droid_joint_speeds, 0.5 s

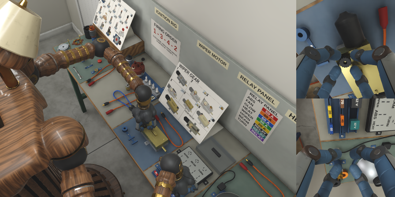R joints 104 80 -95 140 66 -90 81, 427 -514 158, 19 -15 -97, 68 -70 24, 30, tips 0 -25 179, 25 0 179, 0 25 179, -25 0 179. L joints 17 75 -95 111 -105 90 116, 514 -89 86, 0 -1 -100, 93 37 -1, 34, tips 0 27 179, 26 0 178, 0 -27 179, -27 0 179. Torso joints 374. Base. Camera 76 -760 1338, 35 51 -78, 81 -58 -1

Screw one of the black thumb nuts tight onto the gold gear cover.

[0.00, 0.00, 0.00, 0.00, 0.00, 0.00, 0.00, 0.85, 0.000, 0.000, 0.000, 0.000, 0.000, 0.000, 0.000, 0.000, 0.000, 0.000, 0.000, 0.000, 0.01, -0.15, 0.10, 0.00, -0.11, 0.15, 1.44, 0.88, 0.000, -0.009, 0.001, -0.012, 0.000, 0.001, 0.000, 0.010, 0.000, 0.014, 0.000, 0.000, 0.000, 0.000, 0.000, 0.000]
